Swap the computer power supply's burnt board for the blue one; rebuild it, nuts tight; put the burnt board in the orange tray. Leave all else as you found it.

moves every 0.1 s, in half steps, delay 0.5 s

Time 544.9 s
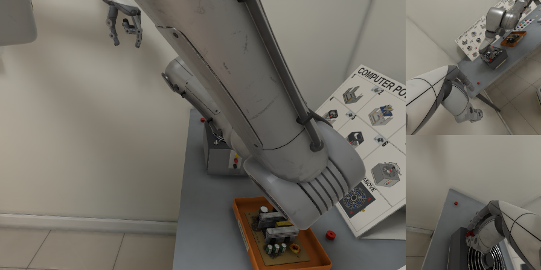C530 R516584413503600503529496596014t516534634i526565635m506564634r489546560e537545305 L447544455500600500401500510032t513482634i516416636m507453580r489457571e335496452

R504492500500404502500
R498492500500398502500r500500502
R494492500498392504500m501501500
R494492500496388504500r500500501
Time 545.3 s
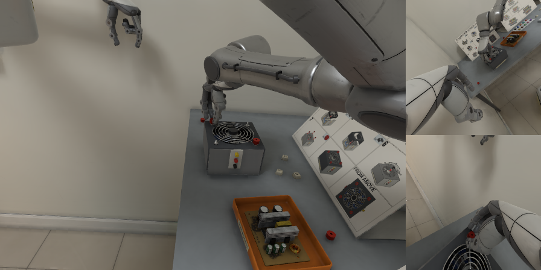C530 R515584413500600503450497586022t515531634i526569635m506568635r489544564e559516310 L447544455500600500401500510032t513482634i516416636m507453580r489457571e334495452

R496494502496384502500
R496496500498382500500e429498621
R496496500498384498500
R498496498498384498500e428488597
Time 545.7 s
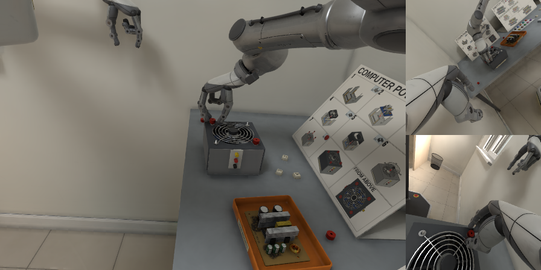C530 R516584413498600502406497535023t515531634i526570635m506569635r489543570e562501327 L447544455500600500401500510032t513482634i516416636m507453580r489457571e335495452

R498496498498412498500
R498496498498458498500
R500498496498488498500
hold
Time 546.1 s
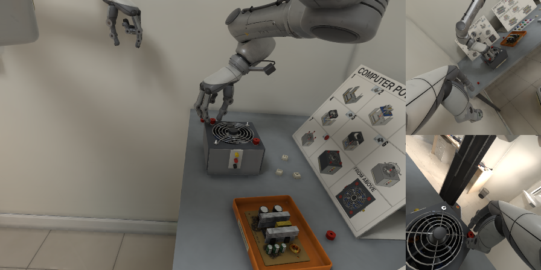C530 R516584413495600499411495456023t515531635i526570635m507570635r489543571e551502349 L447544455500600500401500510032t513482634i516416636m507453580r489457571e334495452

R500498498t500501500
R498500500500502498500t501505500i500496500m500496500
R498504498500504498500t501506500i500495500m500495500
R500504496500506500500t501506500i500495500m500495500
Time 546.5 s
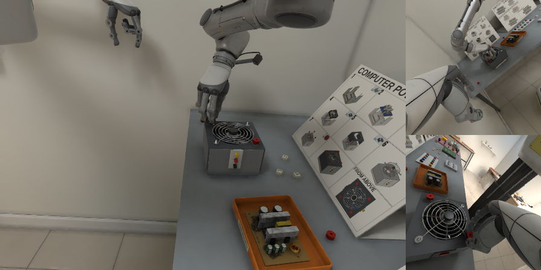C530 R515583413497600497451496413023t515531635i526570635m507570635r489543571e541500361 L447544455500600500401500510032t513482634i516416636m507453580r489457571e335495452

R500502496500506500500t500500499i500495500m500495500
R500500496500508500500t500500499i500495500m500495500
R498498496500510500500t501506498i500499499m499499499
R500498496500526500500t501511497i499498498m499499498r500500497
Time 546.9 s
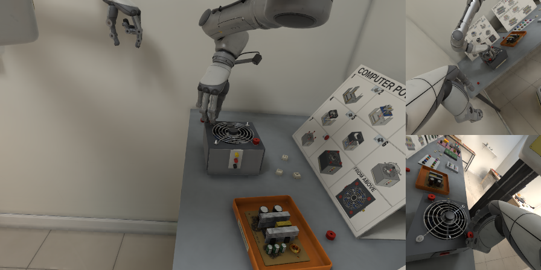C530 R516584413498600496451495413021t516532635i526570635m507570635r489543571e541500362 L447544455500600500401500510032t513482634i516416636m507453580r489457571e334495451

R500498496502550500500t502515496i499497498m499498497
R500498496502576502500t501513497m500497499r500500497e540506452
R500498494502596502500t501511497i499496499r500500497
R500498494502608502500t500510497r500500497
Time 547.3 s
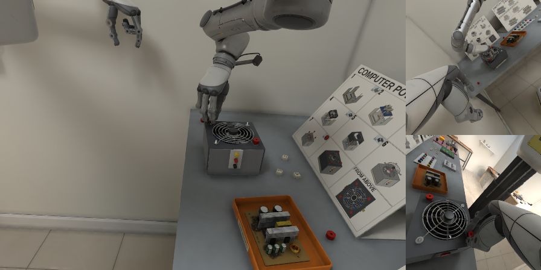C530 R516584413498600496447495415014t516534634i526563636m507563635r489543571e541501361 L447544455500600500401500510032t513482634i516416636m507453580r489457571e334495451

R500498494502612502500t500510497i499495498r500500497e558506400
R500498494502612502500t500510497r500501497
R500500496502612500500t500510497r500501497
R500500496502608500500t500510497i499495499r500501497
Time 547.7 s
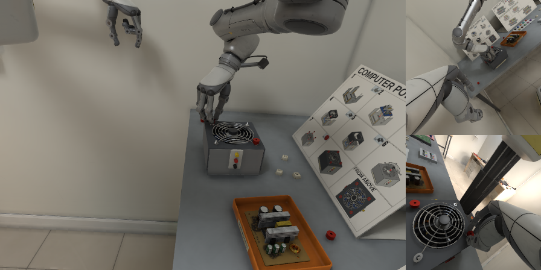C530 R516584413497600497422496437010t516537634i526564635m506563634r489543568e546502355 L447544455500600500401500510032t513482634i516416636m507453580r489457571e334495452

R500498496504598502500t500510497r500501497e521514417
R496498496504592504500t500510497e500560410
R494498496504592502500t500509497r500501499
R494500498504596500500t500510497r500502499
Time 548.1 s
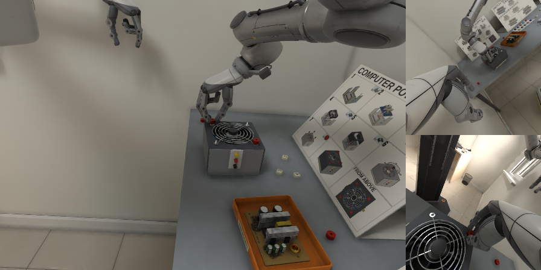C530 R516584413497600500401497510010t516537634i526564635m507562634r489544565e558502335 L447544455500600500401500510032t513482634i516416636m507453580r489457571e334495451

R496500498504602498500t500510497
R496498498504608498500t500510497
R498498500504612498500t500510497
R498498500504614498500t500510497
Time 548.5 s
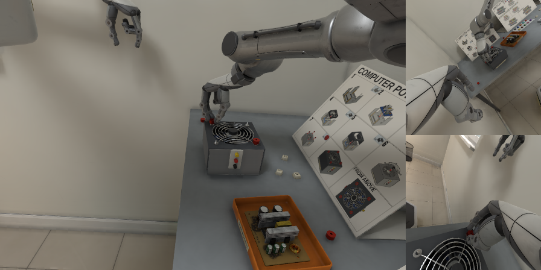C530 R516584413498600501432498573010t516538634i526564635m507562634r489545561e563506317 L447544455500600500401500510032t513482634i516416636m507453580r489457571e334495451

R498498500502614496500t500510497
R498500500500612496500t500510497
R498498500498596496500t500511497m500497498
R498498500498576496500t500511497e421526565
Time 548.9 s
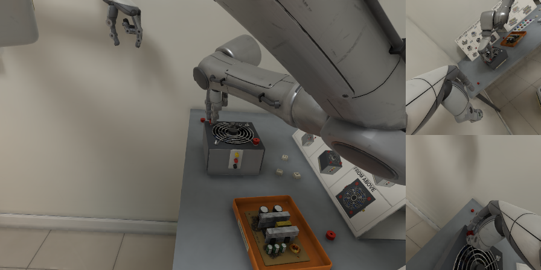C530 R516584413499600503497497600010t516537634i526563635m507562634r489547560e549533304 L447544455500600500401500510032t513482634i516416636m507453580r489457571e334495452

R500498498500546496500t500511497m500497499
R500498498500520498500t499510497i499495498
Rt499510497
Rt499510497m500498499
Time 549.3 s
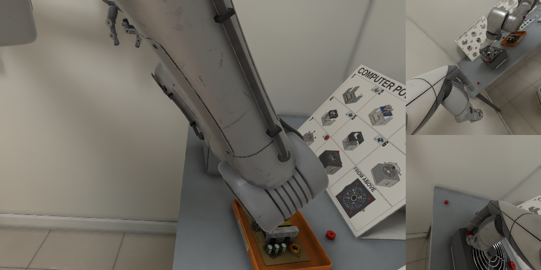C530 R516584413501600504570496572010t516537634i526563635m507562634r489547560e523554310 L447544455500600500401500510032t513482634i516416636m507453580r489457571e335495452

Rt499510497
Rt499510497
R502498498500494500500t499506498i499497499m500499499
R502494498500480500500t500501500i500499500m500499500
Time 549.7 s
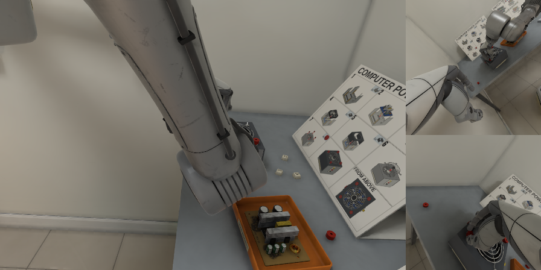C530 R516584413504600502591496542009t516538634i526563635m507561634r489547560e512557318 L447544455500600500401500510032t513482634i516416636m507453580r489457571e335496452

R502494498500456500500t500499500i500501500m500501500
R502494498500422500500e584468445
R502498496500396500500t500499500i500502500m500502500
R502498494502386502500i500502500m500502500e625422437
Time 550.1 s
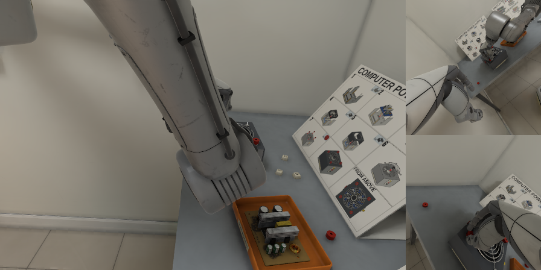C530 R516584413504600502591496542009t516537634i526563635m507561634r489547560e512557318 L447544455500600500401500510032t513482634i516416636m507453580r489457571e335496452

R500498496502384504500t499496499i500505500m500504500
R500496496502384504500i500504500m500504500
R500496498502386504500t499497500m500504501r500498503
R502496498500392504500m500504501r500497507
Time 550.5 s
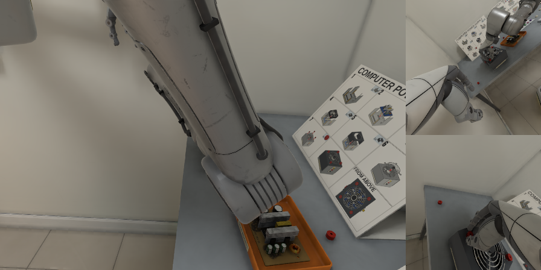C530 R516584413504600502566496575012t516536634i526564635m507562634r489547560e521554312 L447544455500600500401500510032t513482634i516416636m507453580r489457571e335496452

R504496498500398504500i500501500r500497507
R504494498500406504500r500498507
R506494498500412504500t500498500e522400591
R504494498498408502500r500500503
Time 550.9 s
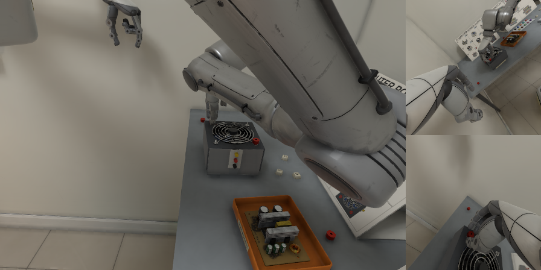C530 R515584413501600503490497599019t516532633i526569635m507566634r489547560e546536304 L447544455500600500401500510032t513482634i516416636m507453580r489457571e335495452

R498492498498396502500t500499500
R494492500498386504500r500500501
R494494500496382504500r500500501
R496496500496384502500e433502623
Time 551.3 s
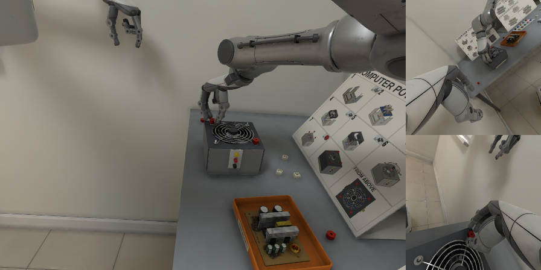C530 R516584413499600503427497568022t516532634i526570635m507570635r489543569e563507316 L447544455500600500401500510032t513482634i516416636m507453580r489457571e335495452

R496498500498384500500
R496496498498384498500e428490605
R498496498498384496500
R500498498498404496500
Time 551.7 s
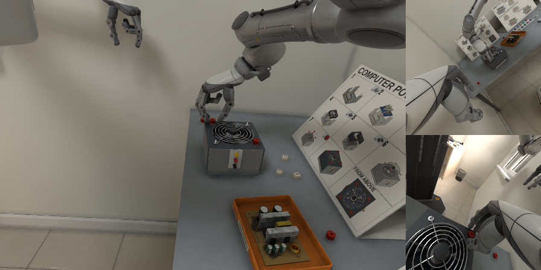C530 R516584413496600501400496500023t515531634i526570635m507570635r489543571e559502334 L447544455500600500401500510032t513482634i516416636m507453580r489457571e334495452

R498498496496448498500
R500498496
hold
hold
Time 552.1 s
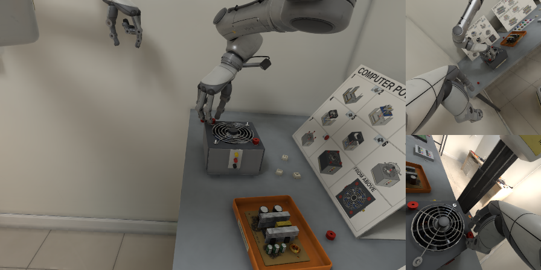C530 R516584413496600498432496426023t515531634i526570635m507570635r489543571e546501355 L447544455500600500401500510032t513482634i516416636m507453580r489457571e334495452

R498502498t500503500i500498500m500498500
R498504498500504500500t501505500i500496500m500496500
R500502496502506500500
R502500496502506500500t500501500i500496500m500496500
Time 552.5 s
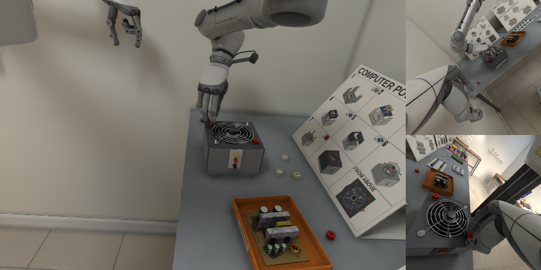C530 R516584413498600496460495408023t515531634i526570635m507570635r489543571e540500363 L447544455500600500401500510032t513482634i516416636m507453580r489457571e335495452

R500498496500508500500t500499500i500496500m500496500
R500498496500516500500i500496501m500496501e502498498
R500498496500536500500t500501500i500498500m500499500
R500498496500558500500t501506498i499499499m500499499r500500499
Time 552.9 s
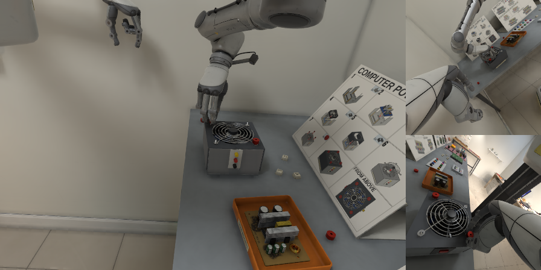C530 R516584413498600495458495409018t516533634i526567635m507567635r489543571e539501363 L447544455500600500401500510032t513482634i516416636m507453580r489457571e334495452

R500498496500584500500t501511497i499497498m500497498r500500497e540508448
R502500496502604500500t501514496i499496498m500495498
R502498494502614502500t501513497r500500497e564508405
R500498492502616502500t501511498i499495499r500500497
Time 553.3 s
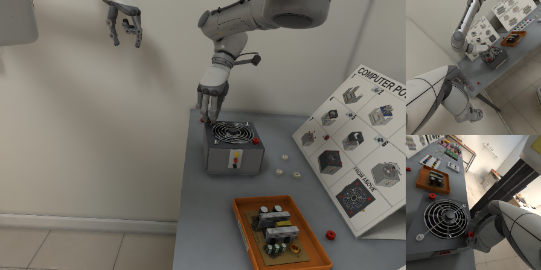C530 R516584413498600496446496416014t516533634i526563636m507563636r489543571e541501361 L447544455500600500401500510032t513482634i516416636m507453580r489457571e334495452

R500498494502616502500t501510498r500500497
R500500494502614502500t500510497r500500497e548492396
R502502494504606502500t500510497r500501497
R500500494504596502500t500509497m500495498r500501497e521510421
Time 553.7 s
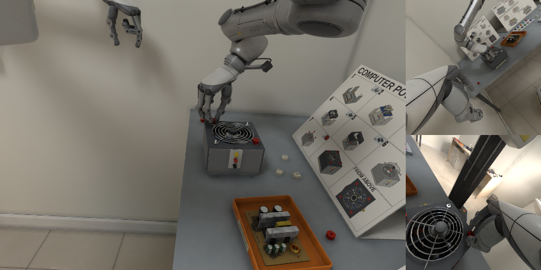C530 R516585413497600498408497460010t516536634i525562635m507562634r489543568e549502351 L447544455500600500401500510032t513482634i516416636m507453580r489457571e335495452

R498500494504590502500t500508498i499494498r500501497e498566412
R496502496504590502500t500508498
R496502496504592500500t500508498r500501498
R496500496502600498500t500509497i499495498m499494497
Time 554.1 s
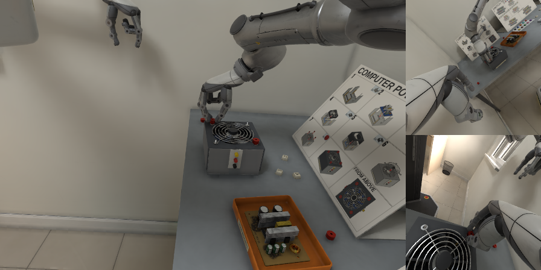C530 R516584413497600500408497540010t516537634i525563635m507563635r489544565e561501330 L447544455500600500401500510032t513482634i516416636m507453580r489457571e334495451

R498500496502610498500t500509497r500502499
R498500498504616498500t500509497
R500502498502618498500t500508498
R500502498500618496500t500509497m500495498
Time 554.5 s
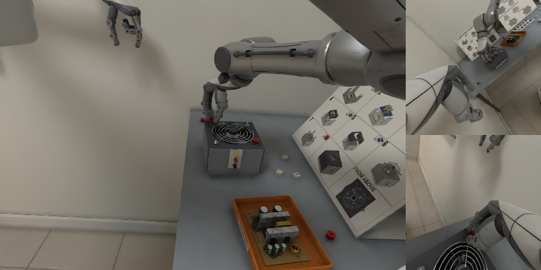C530 R516584413497600502451497587010t516537634i526562635m507563635r489545562e561511313 L447544455500600500401500510032t513482634i516416636m507453580r489457571e334495452

R500502498500614496500t500508498e375576567
R498502496500598496500t499505499i499498500m500498500r500499501
R498502496498574498500t499505499r500499502
R498502496498542498500t499506499r500499503
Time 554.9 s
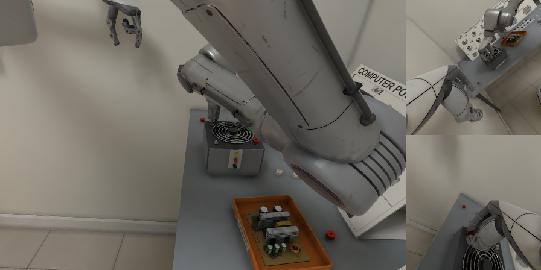C530 R516584413500600504527496596008t516538634i526561635m506561634r489547560e543539304 L447544455500600500401500510032t513482634i516416636m507453580r489457571e334495452

R500502496498518498500t499507498i499497499
Rt499506498i499496499r500499502
Rt499506498
R500502496500498498500t499505499i500497499
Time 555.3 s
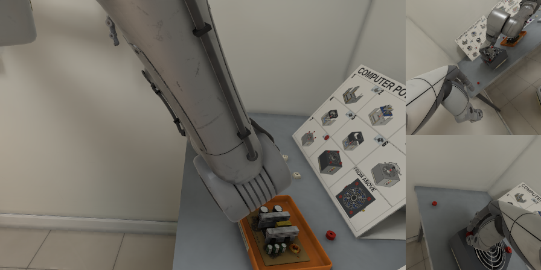C530 R516584413503600503585496553008t516537634i526561635m506561634r489546561e519555314 L447544455500600500401500510032t513482634i516416636m507453580r489457571e335496452

R500500496500486500500t500502500i500499500m500499500
R500496496498468500500t500500501i500501500m500501500r500501499e539486478
R500496496498434500500t500499500
R502498496500404500500i500501500m500502500e605452436
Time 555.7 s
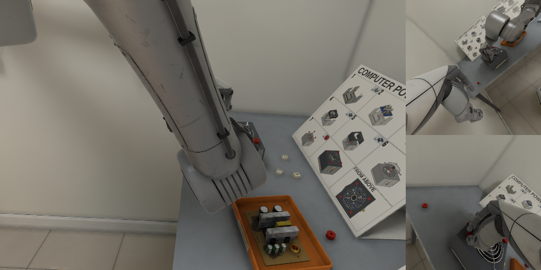C530 R516584413503600502591496541008t516537634i525561635m506560634r489545564e512557319 L447544455500600500401500510032t513482634i516416636m507453580r489457571e335496452

R502498496502388502500t500499499i500502500m500502500
R502498496502384502500t500497499i500503499m500503500e624410449
R500498496502384502500t499494499i500507499m500507500r500499502
R500496496500384502500t499495500i500507500r500498505
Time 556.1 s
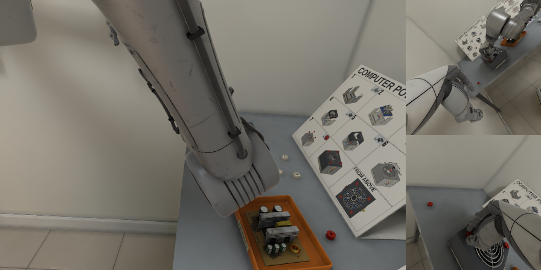C530 R516583413504600502583496555009t516536635i526562635m506561635r489545564e516556316 L447544455500600500401500510032t513482634i516416636m507453580r489457571e335496452

R500496498500390504500t500498501i500505501m501505501r500499506
R502494498500398506500i500501501r500499505
R504494498500406504500t500501500r500499503
R508496498500410502500r500499502
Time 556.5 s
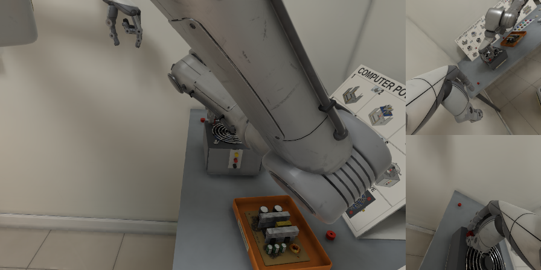C530 R516584413502600503519496598014t516534634i526564635m506564634r489546563e538543305 L447544455500600500401500510032t513482634i516416636m507453580r489457571e335496452

R506496498500410502500e504430592
R500492500498402502500
R494492500498390504500
R494492500498384504500
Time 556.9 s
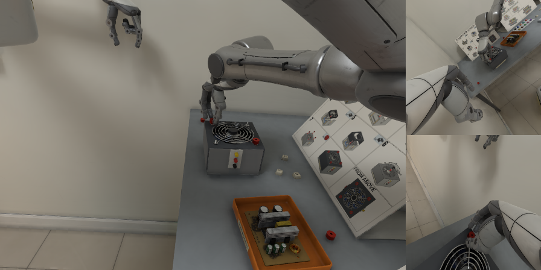C530 R515584413499600503445497584023t515531634i526570636m507570635r489544569e559516310 L447544455500600500401500510032t513482634i516416636m507453580r489457571e334495452

R494496500498384502500e439504616
R496496500496384500500
R498496500496384498500
R496496498498382498500e426492599
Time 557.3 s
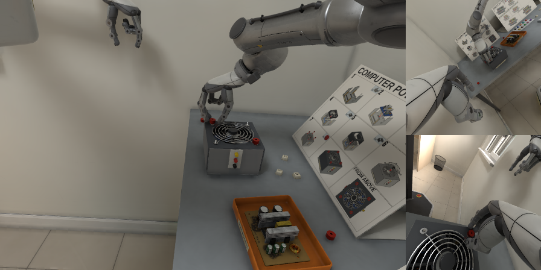C530 R516584413498600502405497531023t515531634i526570636m507570635r489543571e562500327 L447544455500600500401500510032t513482634i516416636m507453580r489457571e335495452

R498498498498388498500
R500498498498424498500
hold
R500498496
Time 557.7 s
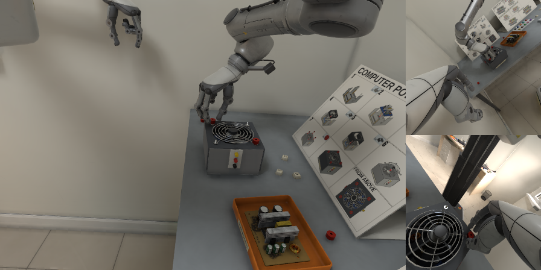C530 R516584413496600499413496451023t515531634i526570636m507570635r489543571e552501348 L447544455500600500401500510032t513482634i516416636m507453580r489457571e334495452

hold
Rt500501500i500498500m500499500
R500500500t501504500i500494500m500495500
R500504500500504498500
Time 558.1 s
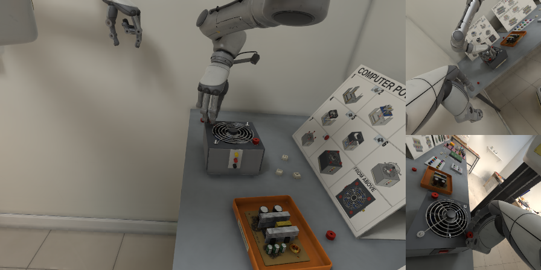C530 R516584413497600496459496409023t515531634i526570636m507570635r489543571e540500362 L447544455500600500401500510032t513482634i516416636m507453580r489457571e335495452

Rt501504500i500494500m500495500
R500500498500506500500t501504500i500495500m500495500
R502498498500508500500t500502499i500498499m500499499
R500498496500514500500t500506498i499496498m500498498r500501498
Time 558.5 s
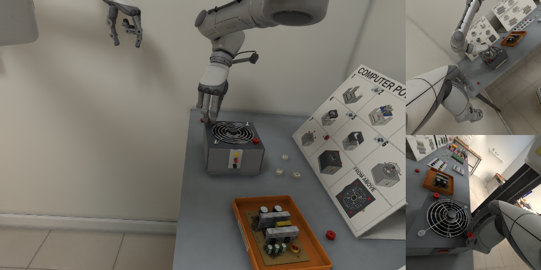C530 R516584413498600496460496408022t515531634i526569636m507569635r489543571e540500363 L447544455500600500401500510032t513482634i516416636m507453580r489457571e335495452

R500498496500534500500t500506498r500500497e513498486
R500498496500558500500t500506498r500500497
R500498496502582500500t500508498i499496499m500498500r500500497
R502498496502602502500t500508498m499497500r500500497e555510426
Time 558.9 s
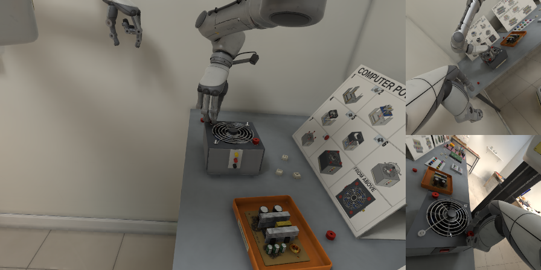C530 R516584414498600496457496410012t516535634i526563636m507563636r489543571e539500363 L447544455500600500401500510032t513482634i516416636m507453580r489457571e334495452

R502498496502614502500t500509497i499495498m499496499r500500497
R500498496502616502500t500509497r500501497e562506398
R500500496502616502500t500509497i499494498m500496498r500501497
R502500496502614500500t500510498r500501497
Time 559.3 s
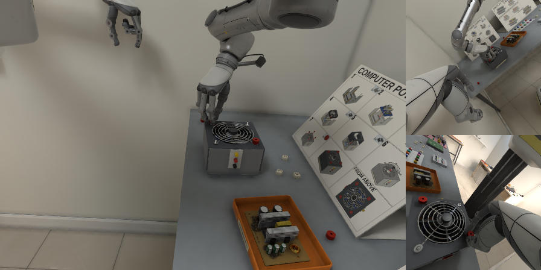C530 R516584414498600496432496427011t516536634i526563635m507563634r489543568e543500360 L447544455500600500401500510032t513482634i516416636m507453580r489457571e335495452

R502500496504606500500t500509498m500497499r500501497e540486414
R500500496504594502500t500509498i498493498e527494423
R498498496504586502500t500508498r500501499e505546418
R496500496504586502500t500508498r500501499
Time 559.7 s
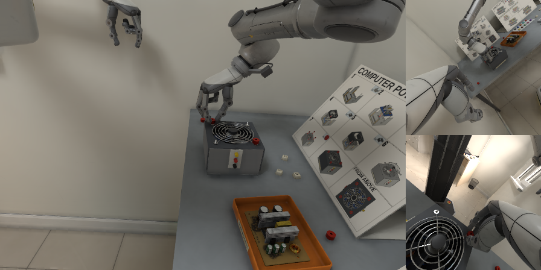C530 R516584414497600499400497499010t516537633i526562635m506562634r489544564e555502342 L447544455500600500401500510032t513482634i516416636m507453580r489457571e334495451

R496500496504588500500t500509497
R496500498504594500500t500509497
R496500498504606498500t500509497
R498500498504614498500t500510497
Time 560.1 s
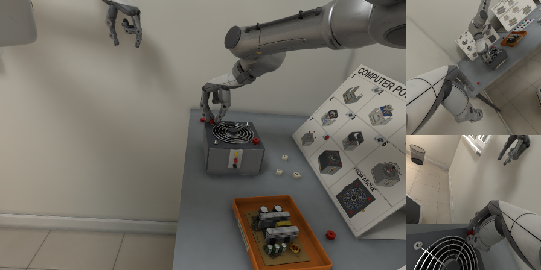C530 R516584413498600501424498565009t516538634i526563636m506562634r489545561e563499324 L447544455500600500401500510032t513482634i516416636m507453580r489457571e334495451

R498500500504618498500t499510497m500498499
R498500500502618496500t499509497
R498500500500616496500t499510497
R498500500500602496500t499510497m500499500e391558572
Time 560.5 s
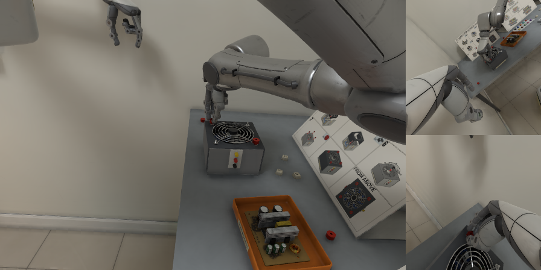C530 R516584413498600502480497598009t516537634i526562635m506561634r489546560e557521308 L447544455500600500401500510032t513482634i516416636m507453580r489457571e334495452

R498500498500582496500t499510497
R500498498498554496500t499510497
R500500498498524498500t499510497
Rt499510497
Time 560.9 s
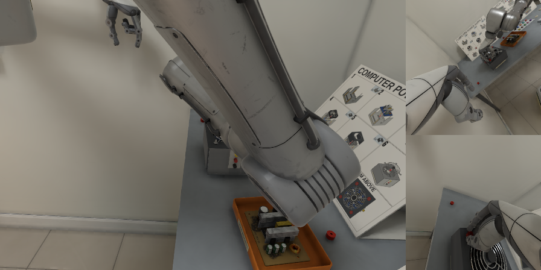C530 R516584413501600504559496581009t516537634i526562635m506561634r489546560e533547307 L447544455500600500401500510032t513482634i516416636m507453580r489457571e335495452

Rt499511497i499494498
Rt499510497
R500498498500490500500t499505499i499497499
R500494498500476500500t500499500i499500500m500501500
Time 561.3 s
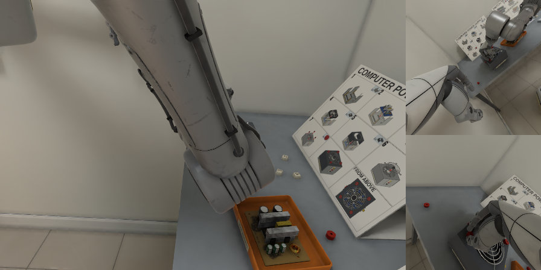C530 R516584413503600502591496542009t516537634i525562635m506561634r489546560e515556318 L447544455500600500401500510032t513482634i516416636m507453580r489457571e335496452

R502494498500446500500i500501500e562476462
R502494498500412500500t500499500i500501500
R502498496500392500500t500499500i500502500m500501500e617434433
R502498494502386502500t500498500i500502500m500502500
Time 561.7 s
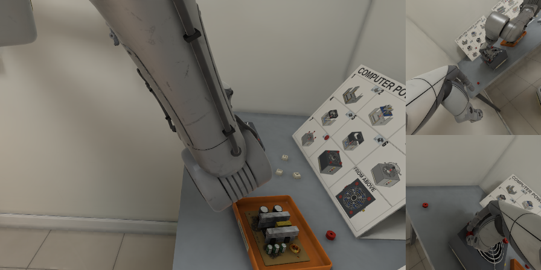C530 R516584413504600502590496542009t516537634i526562635m506561634r489546560e514557319 L447544455500600500401500510032t513482634i516416636m507453580r489457571e335496452

R502498496502384504500t499495500i500505500m500506500r500499501
R500496498502384504500t499494500i500506500m500507501r500498505
R500496498502388504500t500497500r500498508
R502496498500396504500t500501500r500498508
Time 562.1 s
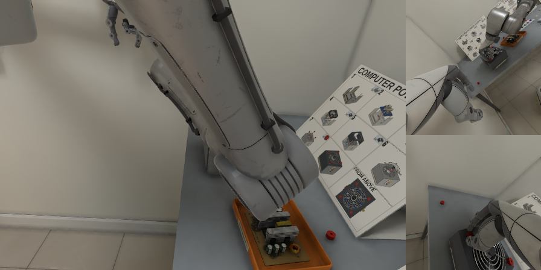C530 R516584414503600502562496579011t516535634i525563635m506562634r489546560e525552312 L447544455500600500401500510032t513482634i516416636m507453580r489457571e335495452

R504494498500404504500t500502500m501501500r500499506
R506494498500410504500
R506494498500416502500r500500502
R502494500498410502500
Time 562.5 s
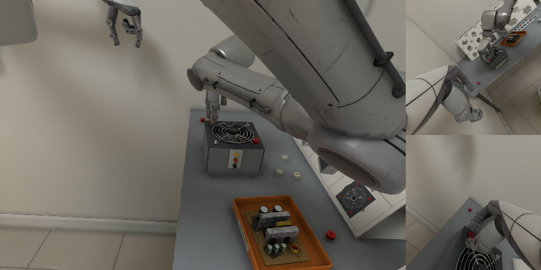C530 R515584414501600503483497599022t515530634i525568635m506568635r489545563e549532304 L447544455500600500401500510032t513482634i516416636m507453580r489457571e335495452

R498494500498396502500t500499500
R494492500498386504500
R494494498498382502500
R496496500496382500500e431502619
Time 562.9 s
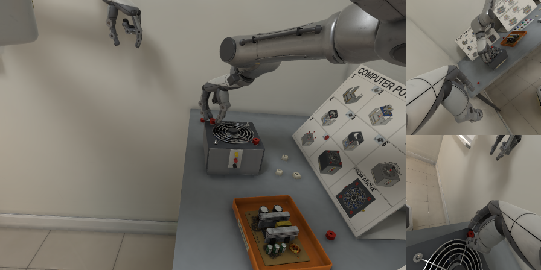C530 R516584413498600503425497566022t515532634i525570635m507570635r489543570e563503318 L447544455500600500401500510032t513482634i516416636m507453580r489457571e335495452

R496498500496384498500
R496496500496384498500
R496498498498384498500e426490589
R498498496498408498500
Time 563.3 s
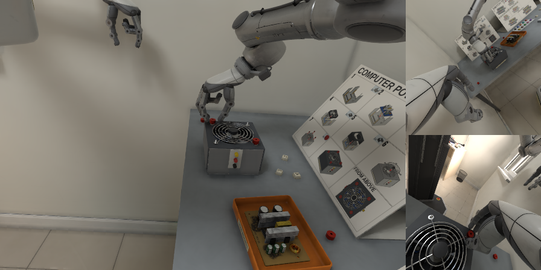C530 R516584413496600501400496498023t515531634i525570635m507570635r489543571e559500335 L447544455500600500401500510032t513482634i516416636m507453580r489457571e334495451

R500496496498452498500
hold
hold
hold
